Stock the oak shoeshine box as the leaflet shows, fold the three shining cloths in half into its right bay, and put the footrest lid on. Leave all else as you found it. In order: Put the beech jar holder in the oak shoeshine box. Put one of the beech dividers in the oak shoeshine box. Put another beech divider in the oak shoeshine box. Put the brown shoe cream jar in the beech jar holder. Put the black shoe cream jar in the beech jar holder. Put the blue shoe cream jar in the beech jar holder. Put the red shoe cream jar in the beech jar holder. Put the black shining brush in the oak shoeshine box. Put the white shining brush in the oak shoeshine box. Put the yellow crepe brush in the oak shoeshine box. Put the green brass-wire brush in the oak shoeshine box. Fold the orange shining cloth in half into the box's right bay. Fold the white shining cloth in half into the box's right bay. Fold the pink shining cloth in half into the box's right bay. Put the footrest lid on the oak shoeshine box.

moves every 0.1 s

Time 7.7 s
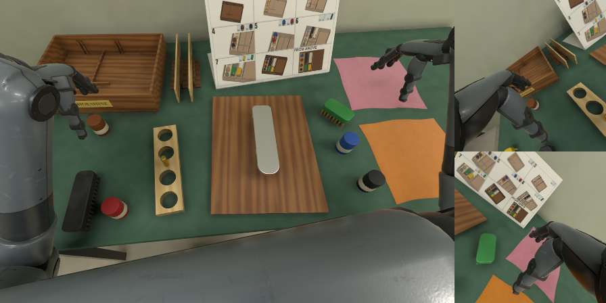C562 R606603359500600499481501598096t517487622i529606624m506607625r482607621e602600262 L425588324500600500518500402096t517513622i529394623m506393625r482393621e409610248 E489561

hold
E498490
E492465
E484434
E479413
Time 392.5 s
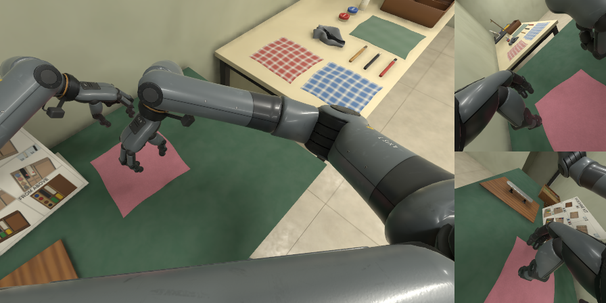C559 R447624320499600499421499439051t517513624i527580624m506581625r487540567e549582311 L418624356500600500421500438052t516487624i527419624m506419625r487460567e380578256 E494558

R496508500 L497508501
R493512500500499500500 L495512502500499499500
R491515501500498501500 L493516502501499499500
R490519501 L492520502501499499500
R490521501500499501500 L493522503
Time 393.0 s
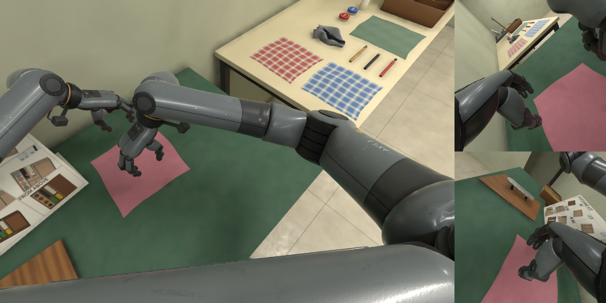C559 R442632320498600499422498437051t517513624i527580624m506581625r487540567e545584310 L415633357502600501422502437052t516487624i527419624m506419625r487460567e381580256 E494558

R492522500500498501500 L494522503501499500500
R494522500 L495522502501498500500
R495522500499499501500 L496522501501498499500
R497522501 L497522501
R499523500500499500500 L498523500
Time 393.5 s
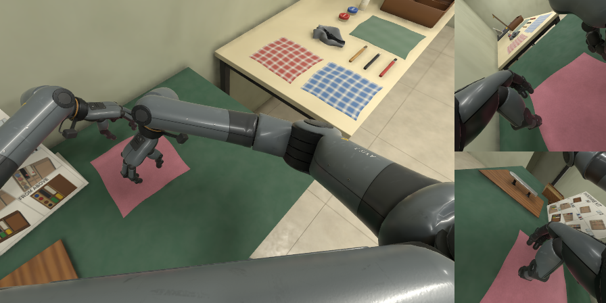C559 R439644320497600497424496435051t517513624i527580624m506581625r487540567e539587307 L413645358503600502423503436052t516487624i527419624m506419625r487460567e383585256 E494558

R500523500 L499523500
R500521500 L500521500501499500500
R500519500 L500518500
R500514499 L500514500
R501510500 L501510500
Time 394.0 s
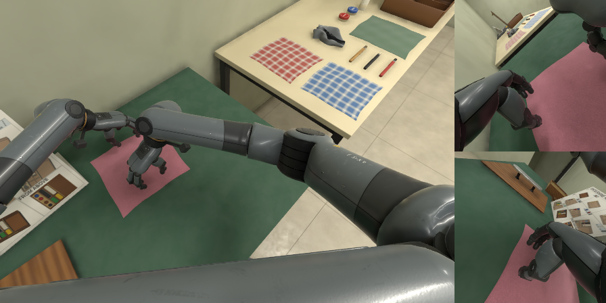C559 R439654320498600498424497435051t517513624i527580624m506581625r487540567e536590304 L413655358503600502424504435052t516487624i527419624m506419625r487460567e386589257 E494558

R501506500 L500505500
L500502500
hold
hold
R500503500 L500503499
R499506500 L500506499
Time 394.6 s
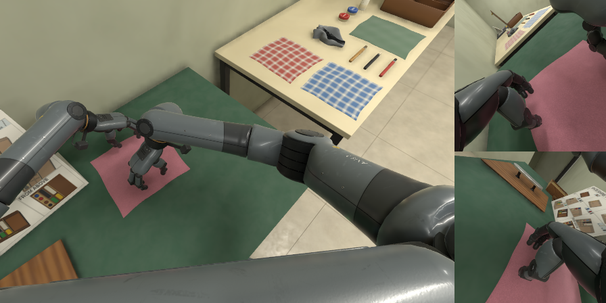C559 R439655320497600498424497435051t517513624i527580624m506581625r487540567e536591304 L413656358503600503424504435052t516487624i527419624m506419625r487460567e387590257 E494558

R499509499 L501509499
R499509499 L501509499
R500509500 L500509498
R500506500 L499507499
R501505500 L500505500
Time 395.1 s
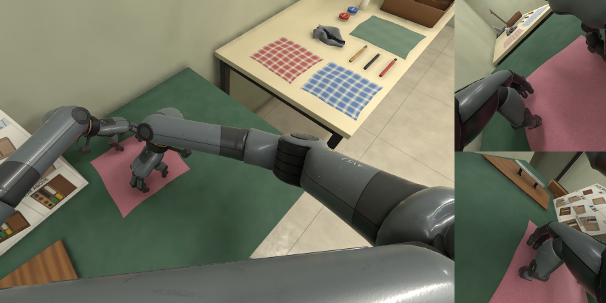C559 R439660320498600498424497435051t517513624i527580624m506581625r487540567e534592302 L413661358503600502424504435052t516487624i527419624m506419625r487460567e388591257 E494558

R500503500 L501503500
R500504500 L500503500
L500503500
R501504500
hold
hold
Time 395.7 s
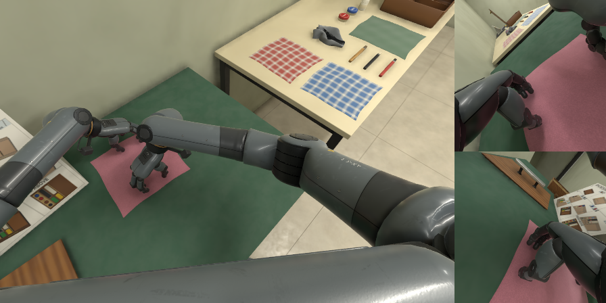C558 R438660320498600498424497435052t516512623i527580624m506581625r487540567e533592303 L413662358502600503424503435052t517487624i527419624m506419625r487460567e388592258 E494558

L499503500
Rt500503500i500498500m500498500 L499504500t500498500i500502500m500502500
Rt501506500r500500499 Lt500495500
Rt500504500r500501500 Lt501489499i500505500m500505499r500500497
R500504501t501505500i500499500m500499500r500500499 Lt501481497i499508499m500508498
Rt501514499i500494500m500494499r500500498 Lt502473494i499512498m500512497r500500497
Rt501502500i500499500m500499500r500499500 Lt502478495i499510498r500500497
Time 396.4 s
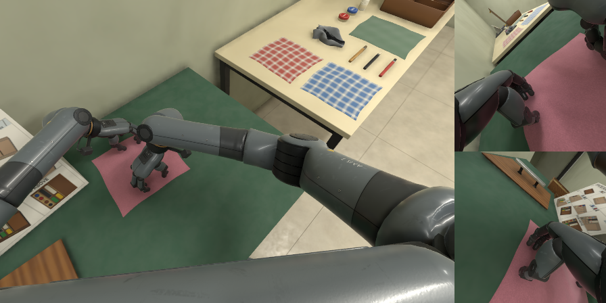C558 R439660320498600499424498435047t517514623i526577624m506578624r487540566e533591303 L412662358502600502424503435027t517472622i526428624m506428623r487460564e388592258 E494558

Rt501513499i500495500m500495499r500500499 Lt499512502i500495501m500495502r500500503
Rt500502500i500501500m500501500r500500502 Li501491502
Ri500501500 L499501500i501489502
Rm500502501 Lt499514502i500496501
Lt500512501i500500499
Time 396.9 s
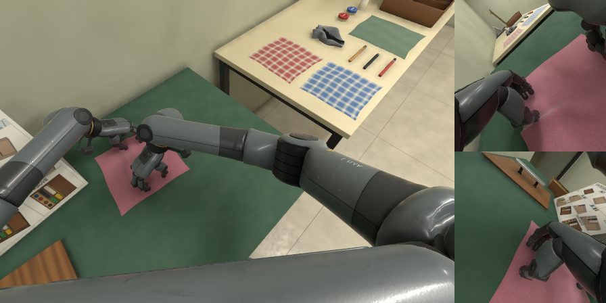C559 R438660320498600499424498435045t517515623i526576624m506577624r487540567e533591303 L413662358503600503424504435037t517477623i526422625m506423625r487460567e388592258 E494558

Rt500503500 Lt500513501i500502500
R499504499t500504500 Lt499513501i500501500
Lt499513501
Rt500505500i500498500m500498500 Lt499506501i500502500m500502500
Rt501505500m500498499r500500499 Lt500497500
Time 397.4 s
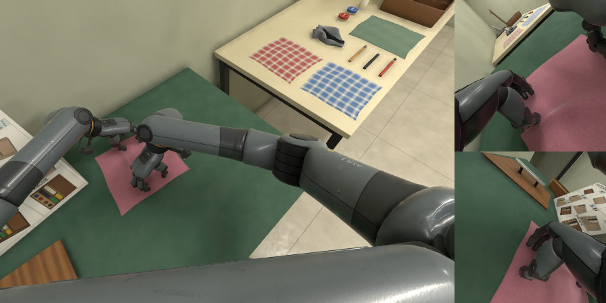C559 R438660320498600499424498435045t516514624i526576624m506576625r487540567e533592302 L413662358502600503424504435041t517482624i526424625m506424625r487460567e388592258 E494558

Rt501513499i500495500m500494499r500500497 Lt500491499i500504499m500504499r500500498
R499505500t501505500i500499500m500498500r500500499 Lt500501500i500501500m500501500r500499500
Rt501514498i500495499m500495499r500500499 Lr500500501
Rt501507499i500498500m500499500r500500501 Lr500500501
Rt501514498i500495499m500496499r500500498 Lt500502500i500502500m500501500
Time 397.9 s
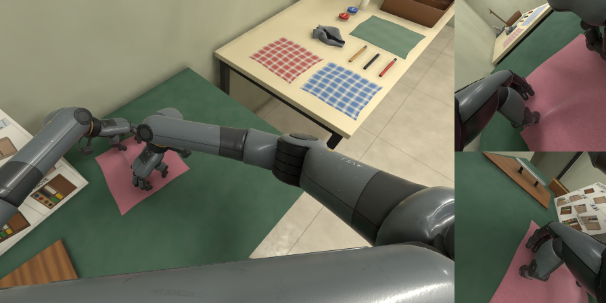C559 R439660321498600499424498435039t517516623i526571624m506571624r487540565e533591303 L413662358502600503424503435037t517479623i526425625m506426625r487460567e388592258 E494558

Rt500506500i500500501m500499501r500500501 Lt500497500m500502500
Rt501514498i500497499m500496499r500500499 Lt500491499i500505499m500504499r500500497
Rt500507499i500500501m500499500r500500502 Lt501485498i499507499m500507498
Rt501514498i500496499m500496499r500500498 Lr500500497
Rt500508500i500500501m500499501r500500501 Lt501485497i499507499m500507499r500500497
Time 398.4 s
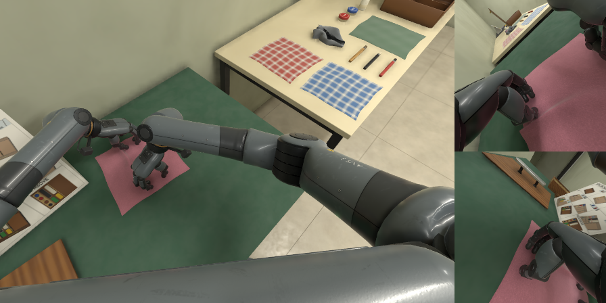C559 R439660321498600499424498435034t517516623i525567624m506567623r487540565e533591303 L412662358502600502424503435018t518468622i525433624m506433623r487460564e388592258 E494558

Rt501517498i500495499m500495499r500500499 Lt499509502i500497501m500497502r500500503
Rt500509499i500499500m500499500r500500501 Lt499514502
Rt501517498i500494499m500496499r500500498 Lt499515502i501493501
Rt500506500i500505501m500506501r500500502 Lt499512501i500497500
Rt500504500i500503501m500502501 Lt500505501i500501500m500501500
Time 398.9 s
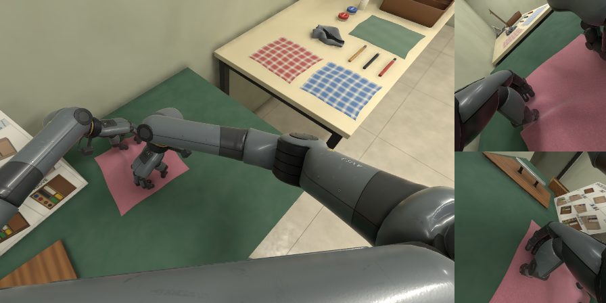C559 R439660321498600499424498435032t517518624i525566624m506567623r487540565e533591303 L413662358502600503424504435028t517474622i526429624m506430625r487460567e388592258 E494558

Rt500508499i500501500m500499500r500500501 Lt500497500i500504500m500503499r500500499
Rt500505500i500499500m500501501r500500501 L497504499t501489499i499507499m500506498r500500497
Rt501513498i500497499m500498499r500500499 L498504500t501483496i499509498m500508497
Rt501520497i500494499m500496499r500500497 Lt501487497i500506498m500506498r500500497
Rt502525495i499493498m500493497 Lt500494499i500502500m500502500r500500497
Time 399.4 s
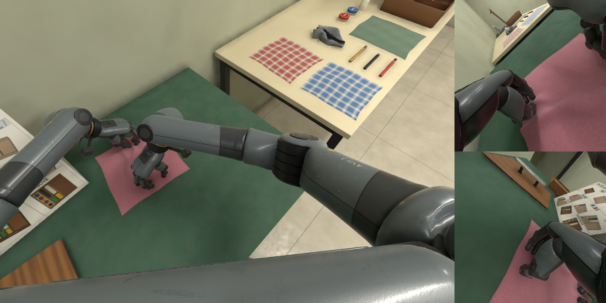C559 R439660321499600499424498435028t517519624i525563623m506564623r487540564e533591303 L413662358502600503424503435005t518460620i525438623m506438622r487460563e388592258 E494558

Rm500495498r500500497 Lt500503502i500499501r500500497
Rt500503500i501507501m500506502r500500503 Lt499506502m500499501r500500497
Ri501509502m500508503 Lm500499501r500500497
Rt499490503 Lt499505502r500499499
Rt500492502 Lm500500501
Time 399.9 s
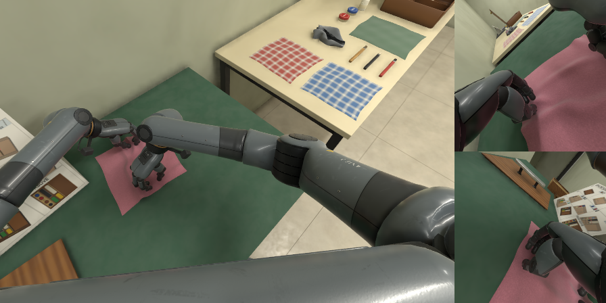C558 R438660320498600498424497435022t517529623i525568624m506568624r487540567e533592303 L413662358503600503424504435009t518463622i525438623m506437624r487459559e389592258 E494558

Rt500489502i500503500m500503500 Lt499505502i500498501r500499501
Rt500488501m500503500 Lt499507502i500497501m500498501r500500502
Rt500487501 L499503500t499511502i501494501m500494501r500501505
R503505503t499487501 Lt499514502i501492501m500492501r500501505
Rt499487502 L499503500t499515501i501492500m500493500r500501505
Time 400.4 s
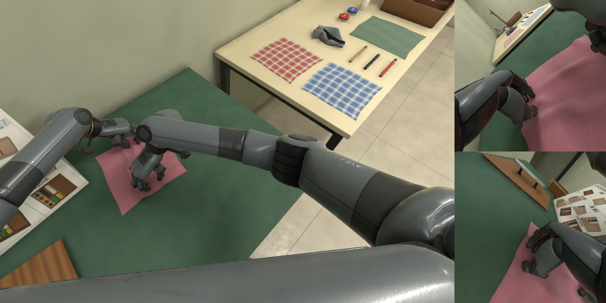C558 R438660320497600498425496435028t517526623i526571624m506571625r487540567e533592302 L413662358503600503424504435020t517468622i525431625m506431625r487460565e389592258 E494558

Rt499486502 Lt499515501m500495500
R503504503t499486502 Lt499514501i500498500m500499500
Rt499485501 Lt499513501
Rt499483501i500503500m500503500 Lt499515501i500498500m500498500
Rt500483501 Lt500515501
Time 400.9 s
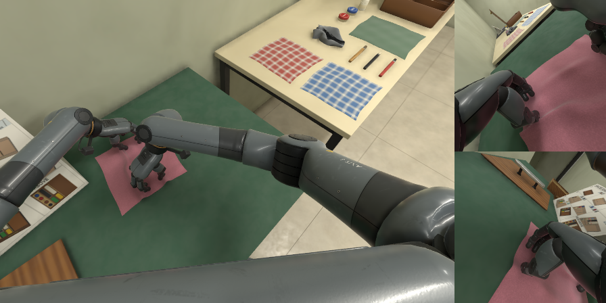C558 R438660319497600498424496435034t517522623i526572624m506572625r487540567e533592302 L413662359503600503424504435034t517478623i526427625m506428625r487460567e389592258 E494558

Rt500484501 Lt500514501
Rt500485500
Rt500483500i500503500m500503500 Lt500512501i500497500m500497500
Rt500483500 Lt500512501
Rt500483499i500504500m500503500 Lt499513501i500496500m500496500
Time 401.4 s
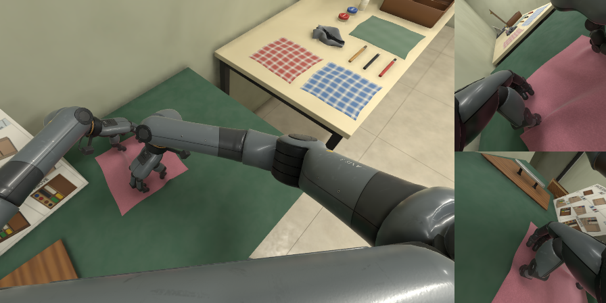C558 R438660319497600498424496435044t517515624i526576624m506576625r487540567e533592302 L413662359502600503424504435044t517485623i526424624m506424625r487460567e389592258 E494558

Rt499483499i500503500m500503500 Lt499513500i500497500m500497500
Rt499484499i500504500m500504500 Lt500513500i500497500m500497500
Rt500484499i500504500m500505500 Lt500515499i500496500m500496500
Rt500486499
hold
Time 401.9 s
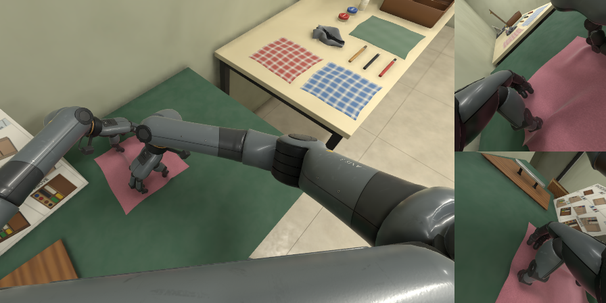C558 R438660319497600498424497435059t517506623i527581624m506582625r487540567e533592302 L413662359502600503424504435057t517492624i527419624m506419625r487460567e389592258 E494558

Rt500491499 Lt500509499
Rt500492499
Rt500493499 Lt499506500
Rt500494500
Rt500495500 Lt499505500
Rt500497500 Lt499504500
Rt500497500 Lt499503500
Rt500498500
Rt500499500 Lt499503500
Lt499502500
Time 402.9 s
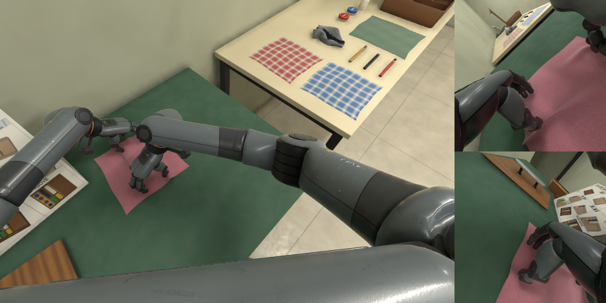C558 R438660320498600498424497435057t517508623i527581624m506582625r487540567e533592303 L413662359502600503424503435056t517492624i527418624m506418625r487460567e388592258 E494558

Rt501500500
Lt500501500
Rt501500500
Rt501501500 L498504499t499500500
R501502501t501501501 L498502499
R501499501t501502501 L498499500t499500500
R501495501 L499495500
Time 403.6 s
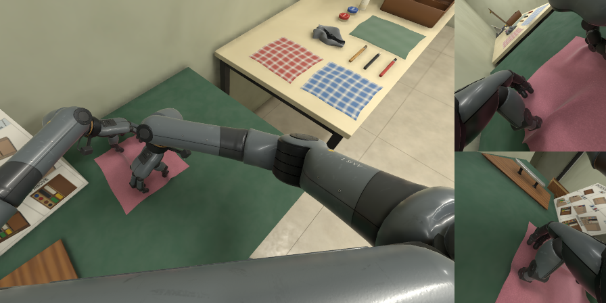C559 R439660320498600498424497435055t517511624i527581624m506582625r487540567e534592302 L413661358502600502424503435055t516490624i527418624m506418625r487460567e388592257 E494558

R501491500t500502500 L499491500t499500500
R500489500 L500489500t500499500
R500489500t499500500e503495505 L500489500t501498500
R500492500 L500491500
R500495500 L500494500
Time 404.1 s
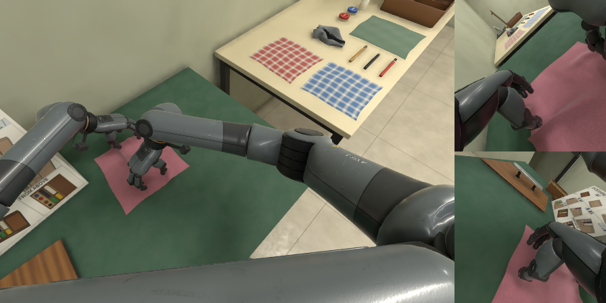C559 R439655320498600498424497435054t517511624i527581624m506582625r487540567e536590304 L413656358502600503424504435054t517489624i527418624m506418625r487460567e387590256 E494558

hold
hold
hold
R500499500500498500500t500502500i500499500m500499500 L499499499500499500500t500499500i500501500m500501500
R499499499500497500500t500507499i500497500m500497499r500500498 L497498497499498500500
R498499499500495500500t500502500i500499500m500499500r500500499 L495496495499496500500
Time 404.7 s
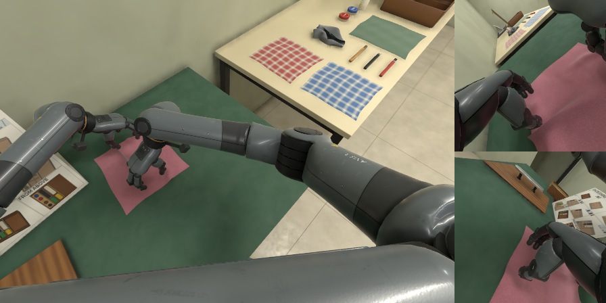C559 R439654319498600497426497432049t517515623i527580624m506581624r487540566e535589304 L412655357502600502426503433052t517488624i527419624m506419625r487460567e386590255 E494558

R498499499501494500500t500499500i500501500r500500501 L494495494500495500500
R498499499501493500500r500500501 L492496494500494501500
R497500498500493499500 L492498493499493501500
R497500498500495499500 L491499493
R497500499 L491501492
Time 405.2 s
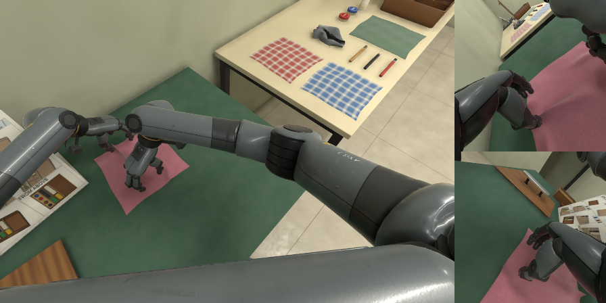C559 R437654319499600498434498425052t517512624i527581624m506581625r487540567e530587304 L407654353501600501432502427052t517488624i527419624m506419625r487460567e383588250 E494558

R497501499 L492502492
R498501499 L493503493
L494503495e497496497
R499500499 L496502497
L498501498
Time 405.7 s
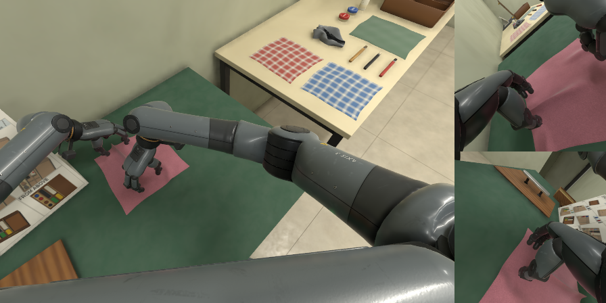C559 R436655318499600498434498425052t517512624i527581624m506581625r487540567e528587303 L404655351501600501432502427052t517488624i527419624m506419625r487460567e382587248 E494558

hold
hold
hold
R500503500 L500503500t500495500i500504500m500504500
R500507500e498497501 L500505500i500503500m500503499r500500499
R500509499e499496502 L500507500t500499500i500502500m500502500r500499500
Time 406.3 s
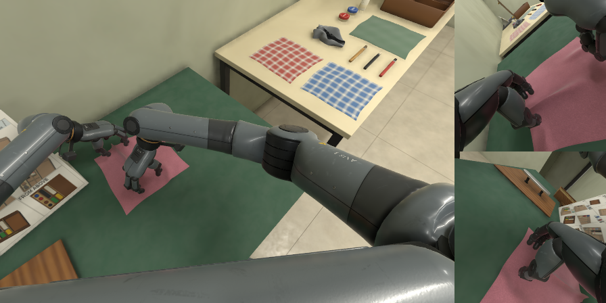C559 R436656318499600498434498425052t517512624i527581624m506581625r487540567e528587304 L404657350501600501432502427045t517484624i526422624m506422624r487460566e382587248 E494558

R501509501e498496502 L500508500t500496500i500504500m500504500
R500509500e497496500 L501508500t500493499i500503500m500503500r500500499
R500508500e496497499 L501506500t501483497i499508499m500508498r500500497
R500505500e498497501 L500505500t500499500i500502500m500502500r500501500
R500504500e499496501 L500504500t500495500i500504500m500504500r500500501
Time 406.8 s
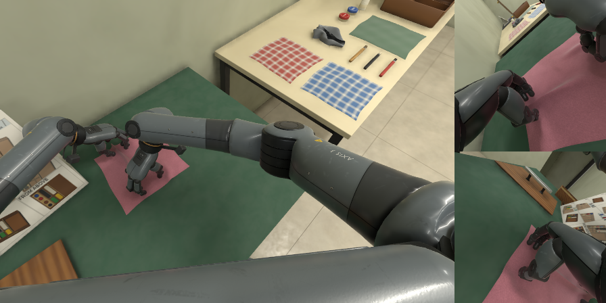C559 R436660318499600498434498425052t517512624i527581624m506581625r487540567e526585304 L404660350501600501432502427030t517475623i526428624m506428624r487460565e383589248 E494558

R500503501e499495501 L500502500t499507501i500498500m500498501r500500502
R501504500e499497501 L500501500
Li500498500
R501504501
Rt500501500
R501504501500500501500
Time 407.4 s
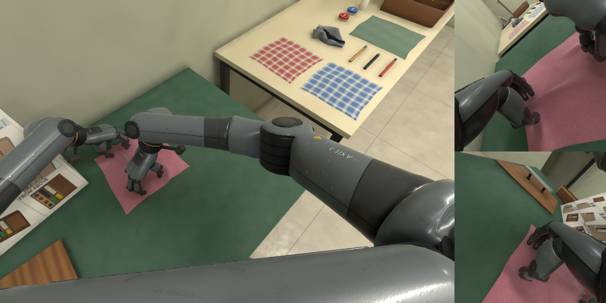C559 R436661319499600499434499425052t517512623i527581624m506581625r487540567e525583305 L404661351501600501432502427037t516480623i526426624m506427624r487460567e383589249 E494558

hold
hold
Ri500499500 Lt501497500i500501500m500502500
R500503500t500505500i500497500m500498500r500500499 Li500500501m500501500
Rt500509499i500495500m500496499r500500497e499498501 Lt501489499i500504500m500505499r500500498
Rt500511499i500495500m500495499 Lt500498500i500503500m500502500r500500501
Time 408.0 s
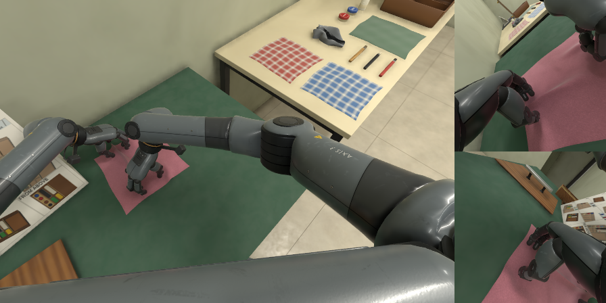C559 R436661319499600499434499425049t517513623i527579624m506579624r487540565e526583306 L404661351501600501432502427032t517476623i526427625m506428624r487460566e383589249 E494558

Rt500509499r500500497 Lt500493499i500505499m500504499r500500499
Rt500507500r500500497 Lt500504501i500501500m500500501r500500501
Rt500505500 Lt500501501i500502501m500501501
Rt500504500i500499500m500501501r500500499 Lt500501500i500500501m500500501
Rt499501500i500501500m500502501r500500503e498497500 Lt501490498i500505499m500505498r500500498
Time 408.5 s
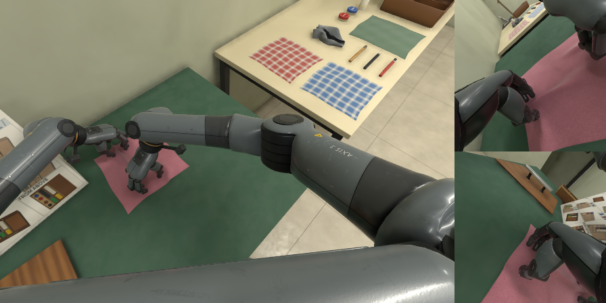C559 R436661319499600499434499425045t517515623i526577624m506576624r487540561e526582306 L404661351501600501432502427027t517475623i525431625m506431625r487460567e383589249 E494558

Rt499500500r500500505 L500501500t500498499i500503499m500502499r500501500
Lt500492498i500506498m500505498r500500499
Ri500502500m500501500 Lt499504501i500499500m500500501r500500501
Ri500501500m500499500 Lt500499500i500500501
Rt500506500i500498500m500497500 Lt500504501m500499501
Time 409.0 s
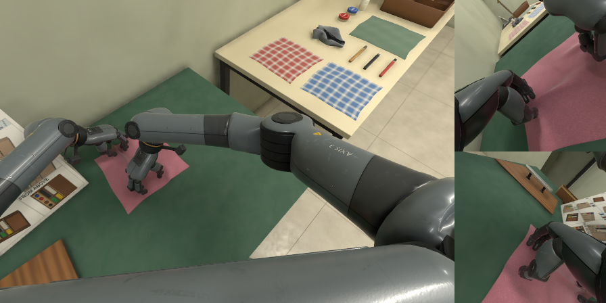C559 R436661319499600499434499425047t517514623i526578624m506578625r487540566e525581306 L404661350501600501432502427019t517470622i525434625m506434624r487460566e383589249 E494558

Rt500512499i500494500m500494499r500500497e498498501 L499501501t500500501i500499500m500501500
Rt501518497i499492499m500493498 Lt501490498i500505498m500506498r500500498
Rt501516498r500500497 Lt500499501i500503500m500503500r500500501
Rt500511499m500498500r500500497 Lt500494498i500505499m500503499r500500499
Rt500503500i500498500r500500497 L500500500t499504501i500498501m500499501r500500501
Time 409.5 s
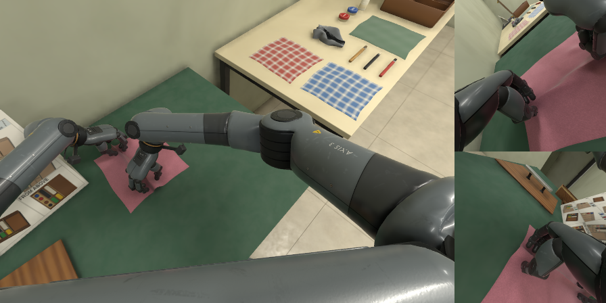C559 R436661319499600499434499425029t517525622i526571624m506571623r487540562e525580307 L404661351501600501432502427010t517465622i525439624m506438623r487460566e383589249 E494558

Rt500501500r500500497 Li500499501
Lt500503501i500500501m500500501
Rt500499501i500501501m500501501r500500501 Lt500502501i500499500m500499501
Rt500496501i500503501m500503501r500500504e498498501 Lt501494499i500503499m500503499r500500499
Rt499495501i500504501m500504501r500500506 Lt500499500i500503500m500502500r500500501
R500504500t499495500i500504500r500500505 Lt500496499i500503499m500502499r500499500
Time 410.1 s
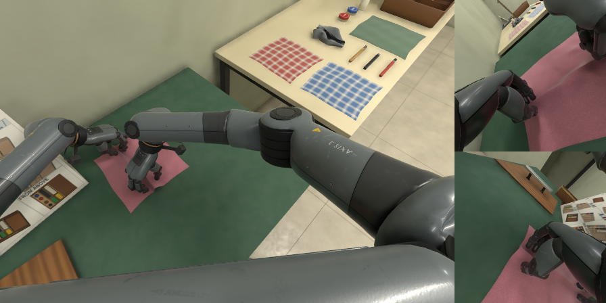C559 R436661319499600499434498425033t517523623i526572625m506573624r487540564e525579307 L404661351501600501432502427010t517466623i525439624m506439624r487460566e383589249 E494558

Rt499494501i500504500 Lt501488496i500506498m500506498r500500498
Rt499494501i500504500 Lt500501500i500500501m500500501r500501500
Rt499493501i500504500 Lt501494498i500503499m500503499r500500499
Rt499493501 Lt501489496i499507498m500506497r500500497
Rt499493501i500500501 Lt502484494i499509496m500508496r500500497
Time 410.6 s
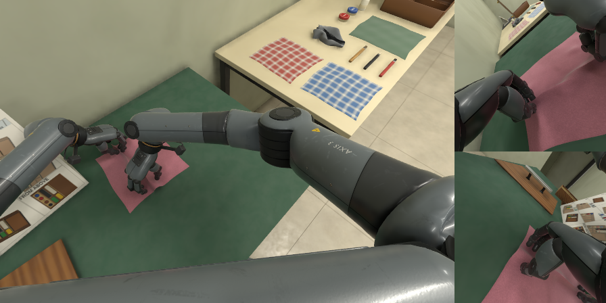C559 R436661318499600499434498425038t517521623i526576624m506575625r487540567e525579307 L404661351501600501432502427000t518459621i524444623m506443623r487460565e384589249 E494558

Rt499497501i500498500m500498500 Lt502486494i499508497m500507497r500500497
Rt500502500 Lt502485494i499510497m500506498r500500497
Rt500510498i500495499m500494498r500500498 Lt502484493
Rt501516497i499493499m500492498r500500497 Li499511496m500506497r500500497
Rt500512497i500494499m500494498 Lt502483493i499512496m500507497r500499497
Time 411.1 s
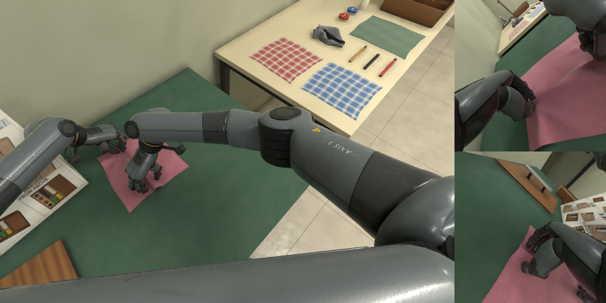C559 R436661319499600499434499425029t518525623i526573624m506569623r487540565e525579307 L404661351501600501432502427000t518458621i524443624m506446622r487460560e383589249 E494558

Rt500508499i500496500m500498500r500500497
Rt500500501m500500501r500500497 Lr500499498
Rt500496501 Lt502481492i499513495m500508497r500499499
Rt500496501r500500497 Lr500499499
Rr500501498 Lr500499499
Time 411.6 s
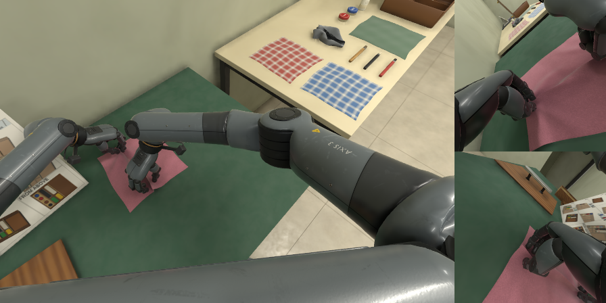C559 R436661318498600498434497425020t518532622i526570624m506567624r487540560e525579307 L404661351501600501432502427000t518458622i524444624m506447623r487458557e383589249 E494558

Rt499497501r500501500 Lm500508496
Rr500500502 Lt502480491
hold
Rt499496501m500501500r500500503
Ri500498501m500500501r500500505
Rt500499501i500499500m500499500
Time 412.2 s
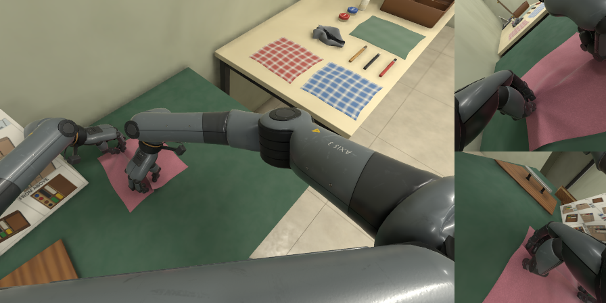C559 R436661318498600498434497425021t517531622i526569625m506567624r487541565e525579307 L404661351501600501432502427000t518458622i524443624m506447623r486458556e383589249 E494558

Rt500507499i500496499m500495499r500500501
Rt501515496i499492498m500492497r500500497
Rt501517495i499490498m500492497
Rt502518493i499488497m500492497r500500497
Rt501511496i499489497m500494498r500500497
